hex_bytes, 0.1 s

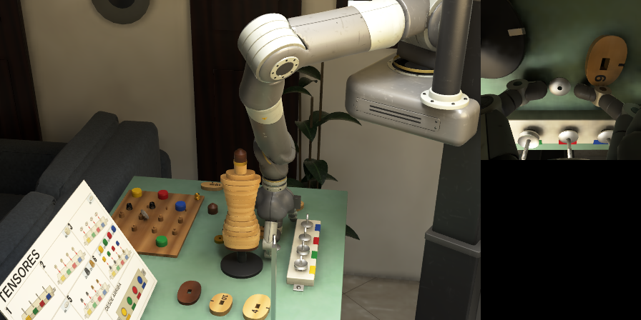R 74 978 1440, 1 100 0, 22 0 98, 36, tips 0 -31 158, 30 124 157, 0 28 160, -30 125 157. Base. Camera 981, -1 45 89, 100 1 0

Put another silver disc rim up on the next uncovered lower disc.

800800800800800800CC78008407FD8008008008007C47F7800800800800800800
